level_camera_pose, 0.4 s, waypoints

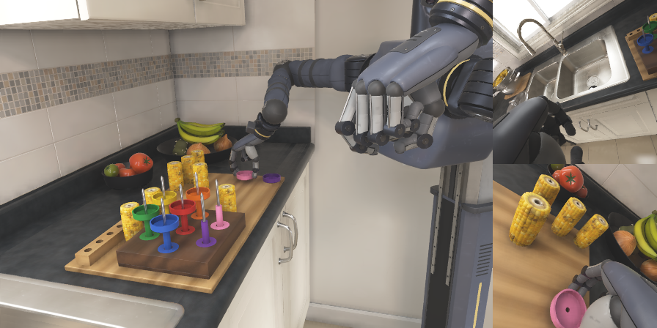R -26 399 1156, 0 100 0, -84 0 55, 49, tips 15 13 124, 24 78 125, 6 77 125, -10 40 62, -21 39 56. L 144 130 402, 0 100 0, 100 0 9, 6, tips 17 -32 106, 18 -63 108, 7 -43 74, -10 -40 66, -22 -39 60. Base. Camera 437, -2 31 95, 100 6 0
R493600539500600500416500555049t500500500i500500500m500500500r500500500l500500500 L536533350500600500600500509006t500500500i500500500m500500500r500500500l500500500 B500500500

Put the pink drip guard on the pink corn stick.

R491589524500600500414500552034t501512499i500494499m500493498r500500497l500500498 Ll500500499
